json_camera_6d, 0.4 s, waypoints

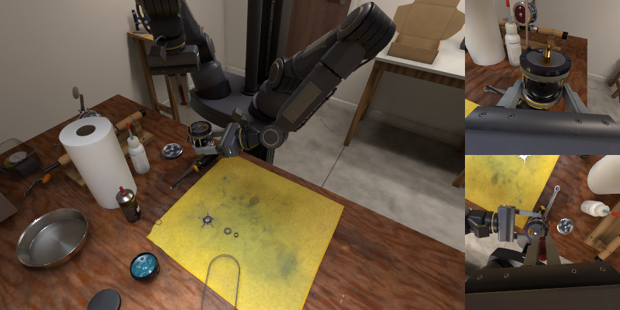R -128 -150 665, 8 74 67, -100 5 6, 11. L -88 -39 799, -91 7 42, 27 -66 70, 69. Base. Camera 594, 0 -73 -69
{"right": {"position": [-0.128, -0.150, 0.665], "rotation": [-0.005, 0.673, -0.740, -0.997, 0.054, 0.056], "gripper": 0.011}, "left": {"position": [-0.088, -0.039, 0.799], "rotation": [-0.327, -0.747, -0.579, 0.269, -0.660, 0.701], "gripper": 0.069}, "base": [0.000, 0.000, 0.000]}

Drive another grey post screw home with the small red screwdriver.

{"right": {"position": [-0.128, -0.146, 0.670], "rotation": [-0.325, 0.651, -0.686, -0.942, -0.161, 0.294], "gripper": 0.000}, "left": {"position": [-0.088, -0.039, 0.798], "rotation": [-0.324, -0.748, -0.580, 0.269, -0.660, 0.701], "gripper": 0.059}, "base": [0.000, 0.000, 0.000]}
